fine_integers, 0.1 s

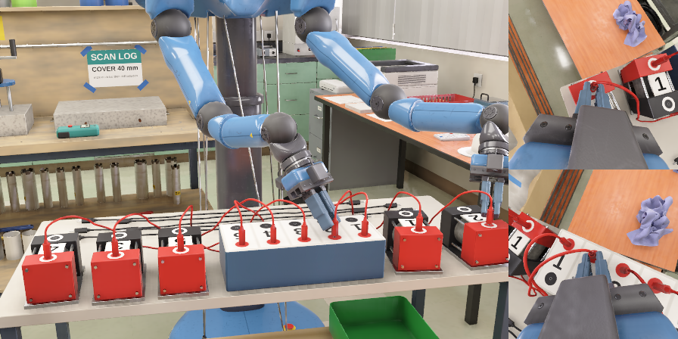R 761 81 961, 53 37 -76, 57 -82 0, 13. L 759 439 958, 56 -32 -76, -50 -87 -1, 13. Base. Camera 1793 -228 1399, -95 14 -29, 15 99 -1
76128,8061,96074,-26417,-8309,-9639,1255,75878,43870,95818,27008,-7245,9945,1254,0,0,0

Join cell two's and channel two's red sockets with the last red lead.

76162,8129,94221,-26634,-8381,-9254,0,75946,43767,94009,27117,-7232,9569,0,-11,1,0
